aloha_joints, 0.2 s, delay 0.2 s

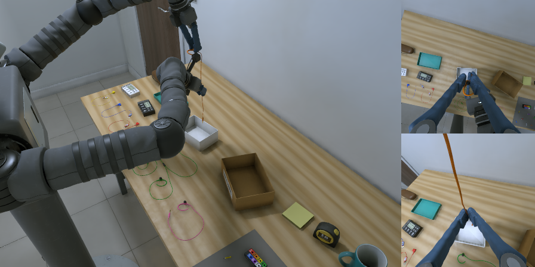R joints 91 11 -91 83 -140 65 -148, 687 127 245, 60 40 -69, 55 -83 0, 0. L joints 113 21 -90 65 -130 120 -166, 679 153 424, 30 6 -95, 20 -98 0, 11. Camera 259 -847 917, 30 70 -64, 91 -42 -4
[1.976, 0.371, -1.563, 1.134, -2.264, 2.089, -2.895, 0.09, 1.587, 0.189, -1.587, 1.448, -2.438, 1.128, -2.585, 0.00]

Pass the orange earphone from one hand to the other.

[1.908, 0.527, -1.561, 1.298, -2.270, 2.020, -2.849, 0.00, 1.620, 0.188, -1.578, 1.445, -2.406, 1.148, -2.606, 0.00]
